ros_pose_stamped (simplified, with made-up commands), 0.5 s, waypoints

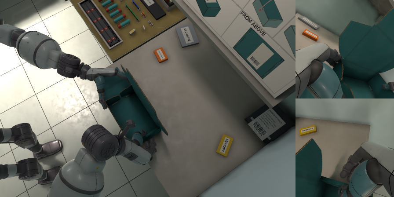R 748 -241 63, 39 47 -79, 22 -89 -41, 20, tips 20 37 154, 30 76 155, 6 77 154. L 703 -32 44, 21 -91 -35, -98 -22 -1, 119, tips 22 19 149, 31 -131 151, 7 -130 155. Base. Camera 753 -397 934, 6 33 -94, 94 -34 -6
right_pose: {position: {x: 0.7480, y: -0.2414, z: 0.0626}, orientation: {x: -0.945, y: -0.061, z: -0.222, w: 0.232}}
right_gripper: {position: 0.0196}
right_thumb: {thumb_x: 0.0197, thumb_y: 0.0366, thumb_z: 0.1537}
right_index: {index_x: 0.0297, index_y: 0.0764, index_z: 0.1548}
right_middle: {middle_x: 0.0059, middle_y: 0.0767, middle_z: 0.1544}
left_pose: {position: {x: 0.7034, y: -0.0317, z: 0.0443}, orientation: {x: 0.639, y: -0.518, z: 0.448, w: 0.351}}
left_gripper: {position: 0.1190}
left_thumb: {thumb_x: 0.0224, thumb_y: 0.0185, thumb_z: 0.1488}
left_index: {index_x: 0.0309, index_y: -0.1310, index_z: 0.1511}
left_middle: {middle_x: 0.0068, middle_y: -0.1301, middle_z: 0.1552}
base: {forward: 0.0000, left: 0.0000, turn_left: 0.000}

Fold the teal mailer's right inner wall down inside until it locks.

right_pose: {position: {x: 0.7460, y: -0.2470, z: 0.0866}, orientation: {x: -0.945, y: -0.053, z: -0.225, w: 0.230}}
right_gripper: {position: 0.0046}
right_thumb: {thumb_x: 0.0229, thumb_y: 0.0520, thumb_z: 0.1496}
right_index: {index_x: 0.0298, index_y: 0.0772, index_z: 0.1547}
right_middle: {middle_x: 0.0055, middle_y: 0.0771, middle_z: 0.1542}
left_pose: {position: {x: 0.7031, y: -0.0277, z: 0.0425}, orientation: {x: 0.645, y: -0.513, z: 0.446, w: 0.350}}
left_gripper: {position: 0.1137}
left_thumb: {thumb_x: 0.0193, thumb_y: -0.0049, thumb_z: 0.1528}
left_index: {index_x: 0.0294, index_y: -0.1145, index_z: 0.1549}
left_middle: {middle_x: 0.0054, middle_y: -0.1084, middle_z: 0.1566}
base: {forward: -0.0001, left: 0.0005, turn_left: 0.000}
